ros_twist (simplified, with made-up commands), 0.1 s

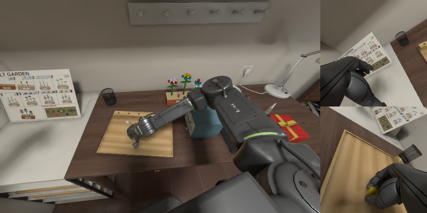R 468 -10 22, 0 0 -100, 81 59 0, 9, tips 13 29 104, 20 49 105, 6 51 105, -8 34 49, -17 32 46. L 459 337 353, 0 0 -100, -100 0 0, 81, tips 13 10 103, 18 -89 104, 3 -90 105, -11 -90 102, -24 -88 86. Base. Head -21 46. Camera 129 -27 592, 65 -25 -72, -35 -93 0

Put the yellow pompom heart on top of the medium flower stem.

right_twist: {linear: {x: 0.000, y: 0.000, z: 0.000}, angular: {x: 0.00, y: 0.00, z: 0.00}}
right_gripper: {position: 0.000}
right_thumb: {thumb_x: 0.000, thumb_y: 0.000, thumb_z: 0.000}
right_index: {index_x: 0.000, index_y: 0.000, index_z: 0.000}
right_middle: {middle_x: 0.000, middle_y: 0.000, middle_z: 0.000}
right_ring: {ring_x: 0.000, ring_y: 0.000, ring_z: 0.000}
right_little: {little_x: 0.000, little_y: 0.000, little_z: 0.000}
left_twist: {linear: {x: 0.000, y: 0.000, z: 0.000}, angular: {x: 0.00, y: 0.00, z: 0.00}}
left_gripper: {position: 0.081}
left_thumb: {thumb_x: 0.000, thumb_y: 0.000, thumb_z: 0.000}
left_index: {index_x: 0.000, index_y: 0.000, index_z: 0.000}
left_middle: {middle_x: 0.000, middle_y: 0.000, middle_z: 0.000}
left_ring: {ring_x: 0.000, ring_y: 0.000, ring_z: 0.000}
left_little: {little_x: 0.000, little_y: 0.000, little_z: 0.000}
cmd_vel: {linear: {x: 0.000, y: 0.000}, angular: {z: 0.00}}
head: {pan: 0.00, tilt: 0.00}
